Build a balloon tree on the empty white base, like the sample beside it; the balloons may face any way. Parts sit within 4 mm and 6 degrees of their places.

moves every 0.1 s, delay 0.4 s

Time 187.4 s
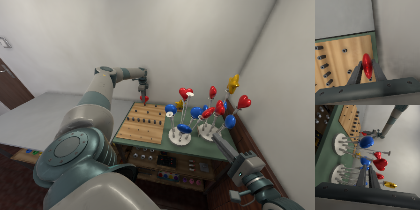C538 R565602322480512597498401512010e564658203 L469642450500600500517500599036e430552375 E546538

L524464444500498496500
L524464443501498495500
L523464443501498495500
L523464443501498495500
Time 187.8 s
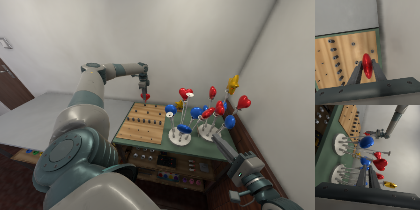C538 R565602322480512597498401512010e564659204 L475629437503600502516498599036e417549371 E546538

L523464443500498495500
L523465443500498495500e488496492
L523465443500498495500e492493494
L523465443500497495500
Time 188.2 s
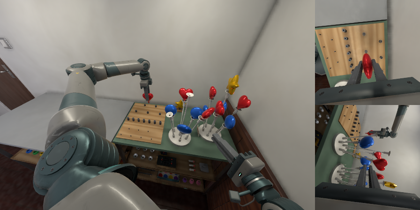C538 R565602322480512597498401512010e564659204 L483617419508600504513495599036e407549366 E546538

L524465442500497495500
L524466442500498495500
L525467442500498496500
L526468442500498496500
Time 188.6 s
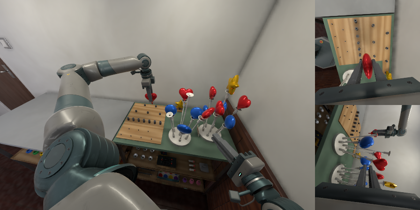C538 R565602322480512597498401512010e564659204 L491605400514599506510492599036e403547363 E546538

L527470442500498496500
L528472441500499496500
L527476442500499496500e523477509
L526480447500499497500e523474509
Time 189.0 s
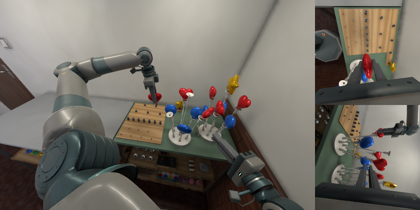C538 R565602322480512597498401512010e564659204 L498594381519598508506491599036e404544364 E546538

L522489457
L516499472499500499500
L510505485499500499500
L505505494
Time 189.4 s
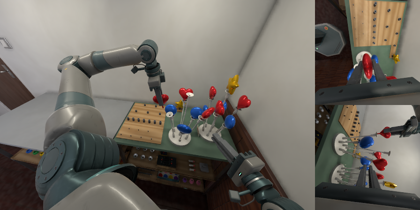C538 R565602322480512597498401512010e564659204 L507585362523597510504489599036e411537366 E546538

hold
hold
hold
hold
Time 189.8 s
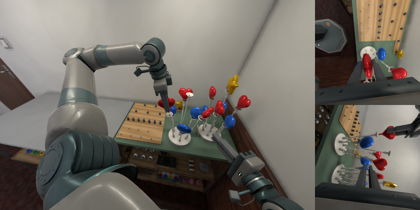C538 R564602322480512597498401512010e563659204 L512585353524597510503489599036e416534368 E546538

hold
hold
hold
hold
L501505499
